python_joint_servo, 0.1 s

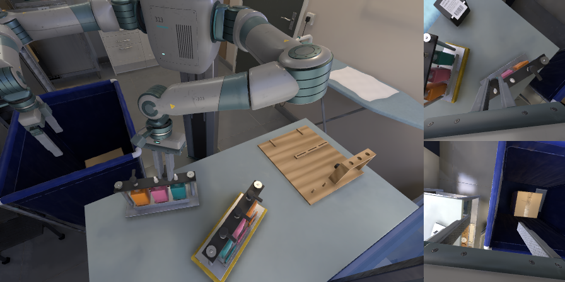R joints 85 57 -93 109 -95 84 -83, 565 -341 229, 0 0 -100, -70 -71 0, 128. L joints 96 34 -107 115 77 -75 87, 586 140 248, 20 2 -98, 6 -100 -1, 22. Torso joints 861. Base. Camera 865 381 789, -64 -20 -74, -30 95 1
right.servo_j([1.482, 0.999, -1.632, 1.897, -1.664, 1.459, -1.455])
right.gripper.move(0.128)
left.servo_j([1.684, 0.591, -1.869, 2.007, 1.343, -1.308, 1.514])
left.gripper.move(0.022)
torso.move(0.861)
base.move(0.000, 0.000, 0.000)

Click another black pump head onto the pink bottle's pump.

right.servo_j([1.484, 1.000, -1.631, 1.899, -1.662, 1.460, -1.455])
left.servo_j([1.665, 0.469, -1.851, 1.938, 1.348, -1.306, 1.531])
left.gripper.move(0.012)
torso.move(0.860)
